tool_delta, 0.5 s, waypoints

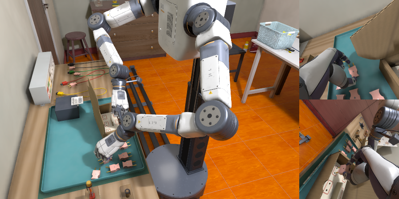R -135 696 796, -24 96 -13, 34 -4 -94, 8, tips 16 30 124, 17 61 126, 6 45 63, -10 42 56, -22 42 51. L -176 742 624, -13 97 22, 87 0 49, 29, tips 15 -16 124, 15 -78 126, 6 -44 74, -10 -40 66, -22 -39 59. Base. Camera 792, 1 59 81, 100 -1 0

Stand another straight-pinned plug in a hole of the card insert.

R502501508500494501492t503515496i502484494m500500500r500501500l500500500 L498499507500500500499t501500500i500500500m500500500r500500500l500500500 B500500500
